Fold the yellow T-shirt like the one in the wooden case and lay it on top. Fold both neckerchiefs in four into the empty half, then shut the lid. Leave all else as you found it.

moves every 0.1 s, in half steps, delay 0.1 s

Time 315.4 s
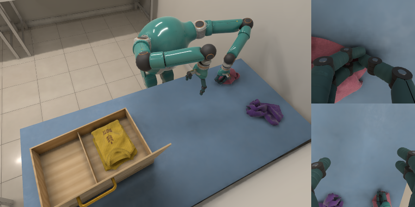C555 R568691420499600502453498588105t500439646i512561647m488561647e497654421 L639758488506600501403506475000t500500640i512496643m488498642e671674548

Li500515493
Lm500514494
Lt500484489i500515492
Lt500506505i500498503m500497504
L500504500m500497504
L500504500t500504504i500499503m500498504
L502498501t500501502i500502501m500500502
L502490501t500499502i500503501m500502502
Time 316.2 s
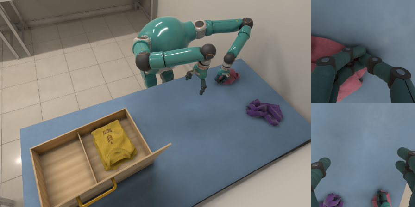C555 R567691420499600502453498588105t500439646i512561647m488561647e497654421 L639758488506600501403506475000t500503644i512496646m488498645e671674548

L500482500t500498501i500504500
L500476500t500491496i500509496m500508496
L499474502t500480488i500518490m500518490
L500480500t500472480i500525485m500524485
hold
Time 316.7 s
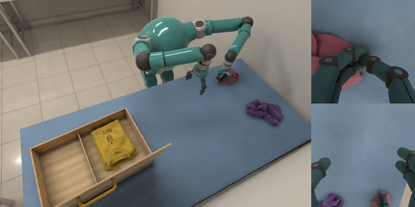C555 R567691420499600502453498588105t500439646i512561647m488561647e497654421 L639752488506600501403506475000t500501644i512498646m488500646e670672550

Lt500505502i500497501m500496501
R500500500 L500500500
Li500496501
Lt500505502i500497501m500496501
Lt500506502
hold
